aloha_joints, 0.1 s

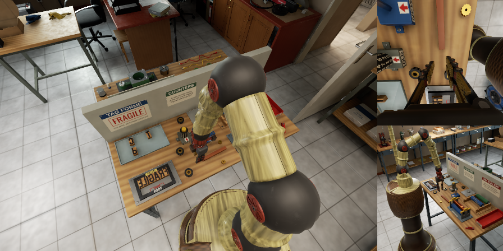R joints -15 14 44 110 3 12 -101, 410 104 82, -1 1 -100, -92 -38 1, 34. Torso joints 383. Base. Camera 47 188 1000, 53 -5 -85, -9 -100 0
[-0.255, 0.237, 0.769, 1.923, 0.057, 0.217, -1.764, 0.26, 0.383, 0.000, 0.000, 0.000]

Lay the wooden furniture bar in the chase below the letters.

[-0.109, 0.251, 0.761, 1.907, -0.003, 0.225, -1.851, 0.26, 0.383, 0.000, 0.000, 0.000]
